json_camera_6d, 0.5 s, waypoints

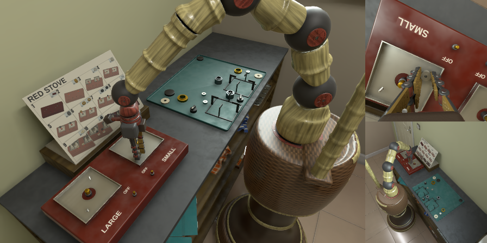R -171 119 934, 2 74 67, -8 67 -74, 22. Base. Camera 816, -2 -74 -67
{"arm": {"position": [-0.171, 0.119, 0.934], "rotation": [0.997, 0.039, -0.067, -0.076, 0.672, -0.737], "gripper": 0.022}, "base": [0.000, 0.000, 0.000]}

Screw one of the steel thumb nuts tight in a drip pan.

{"arm": {"position": [-0.171, 0.120, 0.935], "rotation": [0.613, 0.523, -0.593, -0.790, 0.423, -0.444], "gripper": 0.010}, "base": [0.000, 0.000, 0.000]}
